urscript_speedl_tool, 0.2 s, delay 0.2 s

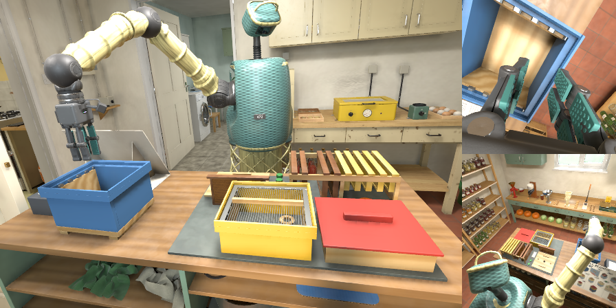R -449 220 717, 0 100 0, -5 0 -100, 39. Base. Camera 497, -2 34 94, 100 7 0

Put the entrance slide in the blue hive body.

speedl(in_tool([-0.052, 0.048, 0.072, 0.01, -0.01, 0.25]), a=5)
rq_move(168)
set_base([0.000, 0.000, 0.00])
